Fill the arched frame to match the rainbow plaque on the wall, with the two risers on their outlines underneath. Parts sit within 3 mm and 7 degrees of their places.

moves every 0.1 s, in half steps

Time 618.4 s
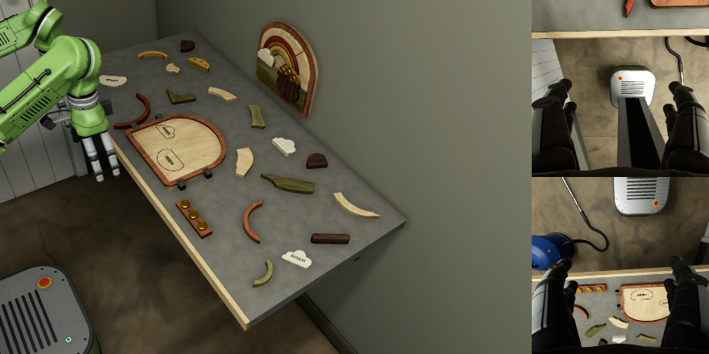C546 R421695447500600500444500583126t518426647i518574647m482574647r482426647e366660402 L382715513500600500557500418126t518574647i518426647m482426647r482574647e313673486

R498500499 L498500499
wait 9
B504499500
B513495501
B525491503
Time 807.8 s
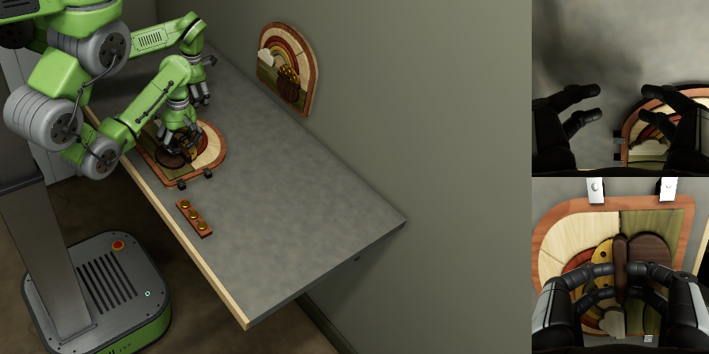C546 R461737502503600495420499440012t518486630i518514630m482514631r482486631e421687440 L463737558500600500559500419048t519532632i518468631m482468631r482533631e390686537

hold
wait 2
R497498501502500501500
hold
hold
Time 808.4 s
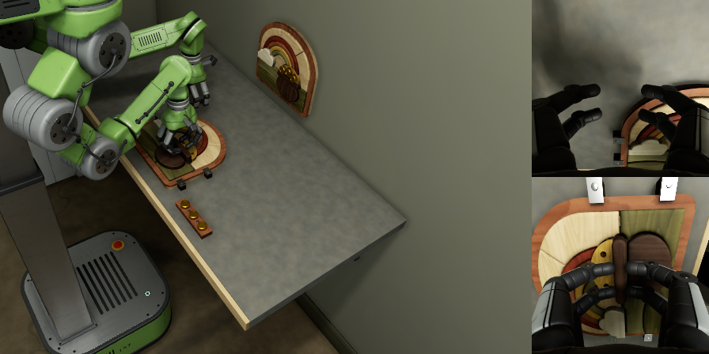C546 R461737502502600496420499440012t518486630i518514630m482514631r482486631e421687439 L463737558500600500559500419048t519532632i518468631m482468631r482533631e390686537

R497498503
R495498502
hold
R493498502
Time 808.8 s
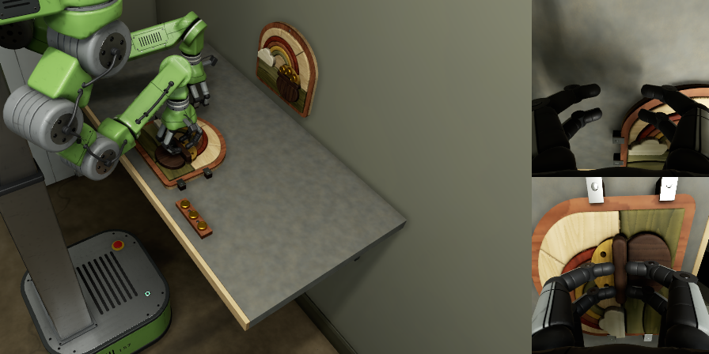C546 R461737502502600496420499440012t518486630i518514630m482514631r482486631e421687439 L464737558500600500559500419048t519532632i518468631m482468631r482533631e390686537

R494498500
hold
R494500498
R496500499
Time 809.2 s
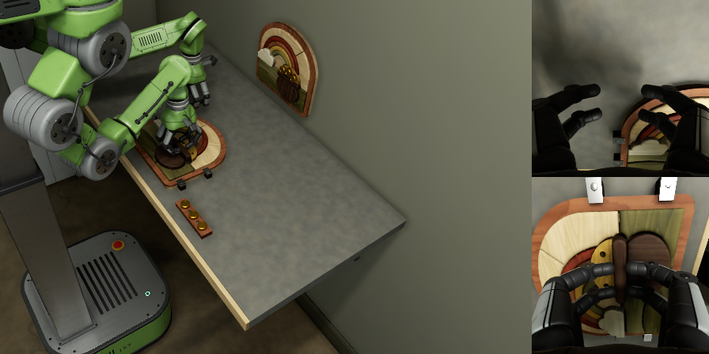C546 R461737502502600496420500440012t518486630i518514631m482513631r482486631e421687439 L463737558500600500559500419048t519532632i518468631m482468631r482533631e390686537

R498500499
R500498500
R499500502
R497502501502498501500
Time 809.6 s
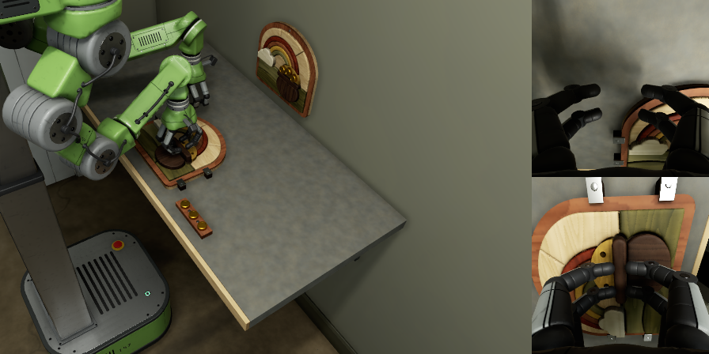C546 R461737502502600496420499440012t518486630i518514630m482514631r482486631e421687439 L463737558500600500559500419048t519532632i518468631m482468631r482533631e390686537

R496504501504500501500
R494508500506500502500
R494510500506500502500
R496510501504500501500
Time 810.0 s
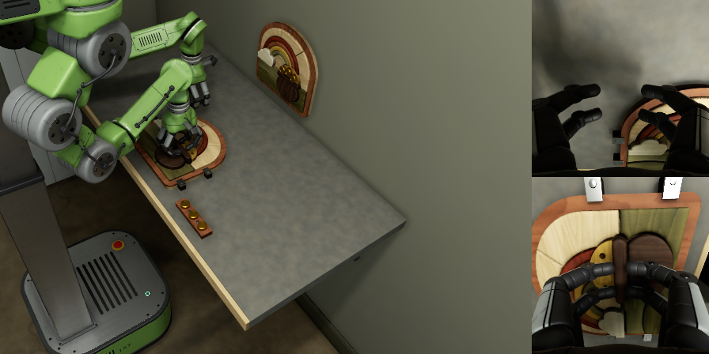C546 R461739502501600500420501440012t518486630i518514631m482514631r482486631e420688438 L464737558500600500559500419048t519532632i518468631m482468631r482533631e390686537

R496510499504500501500
hold
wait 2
R498498499
hold
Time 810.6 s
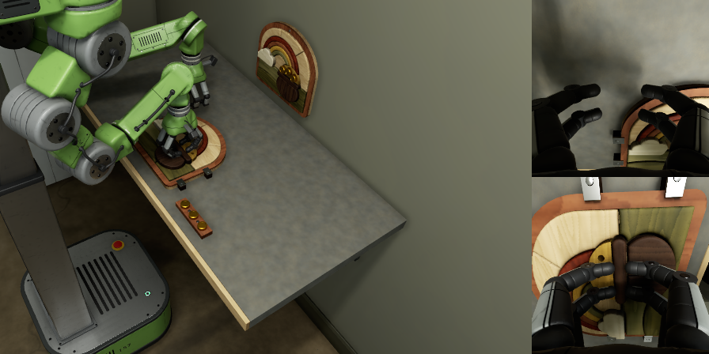C546 R461740502500600502420501440012t518486630i518514630m482514631r482486631e419689438 L463737558500600500559500419048t519532632i518468631m482468631r482533631e390686537

hold
hold
Rt500504497i500493496m500492495r500508495 L499484510t500498499i500502499m500502499r500498499
Rt500501499i500498499m500497499r500503499 L498472525i500504499m500504499r500496499
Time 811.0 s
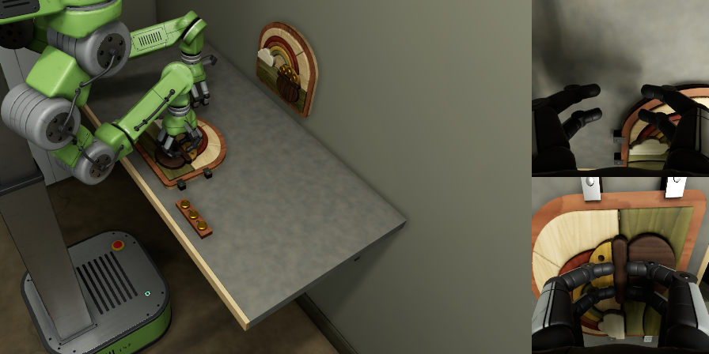C546 R461740502500600501420501440012t518486630i518514630m482514631r482486631e419689438 L463736559500600500559500419048t519532631i518468631m482468631r482532631e390685537

Rt500499500i500501500m500501500r500499500 L497478552i500502499m500502499r500498499
Rt500498500i500502500 L494492576t500498499i500503499m500503499r500497499
Ri500503500m500503500r500498500 L495498604t499500500i500499500m500499500r500501500
R496498501t500498500i500503500m500504500r500497500 L495498623r500501500
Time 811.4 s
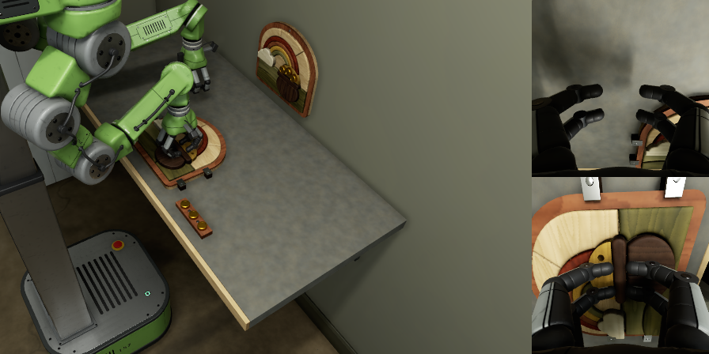C546 R461740502500600502420501440015t518484630i518515630m482514631r482485631e419689438 L463733575500600499559499419043t519530630i518471630m482471630r482530630e394683543

R497494501m500503500 L494498631
R501488504t500498500i500502500m500502500r500498500 L493498633503502499500
R510480527497500501500t500494500i500506500m500506500r500494500 L493498633
R521476554496500501500i500506500 L492498631
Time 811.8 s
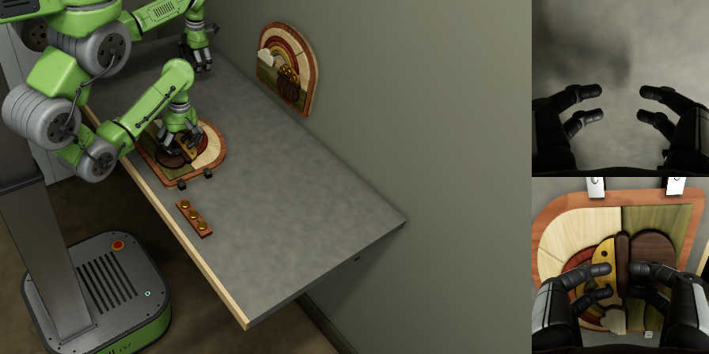C546 R462737504500600501420501440020t518482630i518518631m482518631r482482631e421688440 L462733604500600499559499419045t518530631i518470630m482470630r482531630e402679557

R531482575 L493498616
R533494575500502500500 L496498596
R519498547 L498498565
L498498537
